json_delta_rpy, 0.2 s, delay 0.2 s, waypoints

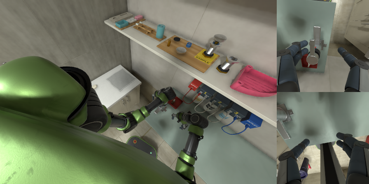R 424 -137 191, -2 -5 -100, -35 -93 5, 72, tips 0 -45 146, 12 43 146, -12 44 146. L 505 84 195, -1 -6 -100, 26 96 -6, 80, tips 0 50 145, 12 -47 146, -12 -48 147. Base. Camera 91 36 976, 45 28 -85, 52 -85 0

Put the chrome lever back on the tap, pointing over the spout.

{"right": {"position": {"x": 0.9, "y": -0.7, "z": -0.5}, "rotation": {"roll": -0.3, "pitch": 0.3, "yaw": 0.5}, "grip": 0.58, "thumb": {"thumb_x": 0.0, "thumb_y": 0.1, "thumb_z": 0.1}, "index": {"index_x": 0.0, "index_y": -0.5, "index_z": 0.0}, "middle": {"middle_x": 0.0, "middle_y": 0.3, "middle_z": 0.0}}, "left": {"position": {"x": -12.7, "y": 10.5, "z": 0.0}, "rotation": {"roll": 0.1, "pitch": 0.6, "yaw": 0.0}, "grip": 0.64, "thumb": {"thumb_x": 0.0, "thumb_y": 0.2, "thumb_z": 0.1}, "index": {"index_x": 0.0, "index_y": -0.3, "index_z": -0.2}, "middle": {"middle_x": 0.0, "middle_y": 0.4, "middle_z": -0.1}}, "base": {"forward": -0.2, "left": -0.3, "turn_left": 0.0}}
